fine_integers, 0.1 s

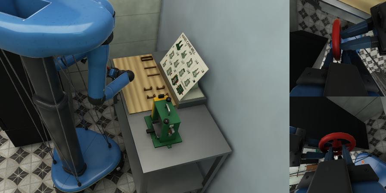R 338 -51 134, 13 92 -38, 51 -39 -77, 28. L 316 -12 151, -1 0 -100, -69 -72 0, 27. Base. Camera -722 -722 1253, 64 22 -73, 38 -92 6
33824,-5097,13405,-19383,-4406,-4796,2843,31587,-1238,15129,29118,-11772,-146,2723,0,0,0

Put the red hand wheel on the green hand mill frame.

33514,-4949,13403,-19333,-4493,-4607,20,31872,-1354,15106,29135,-11764,37,2403,-35,-65,-24
